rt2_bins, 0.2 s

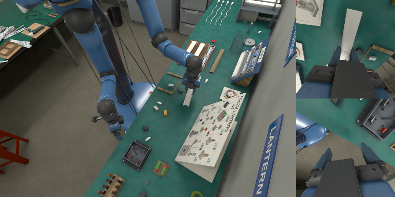R 268 -425 67, 3 -4 -100, 67 -74 5, 94. L 507 -25 64, 0 0 -100, -99 -15 0, 32. Base. Camera 670 -611 908, -36 42 -83, 86 49 -12

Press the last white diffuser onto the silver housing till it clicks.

0 128 128 128 128 128 128 0 126 166 132 128 128 123 195 128 128 128
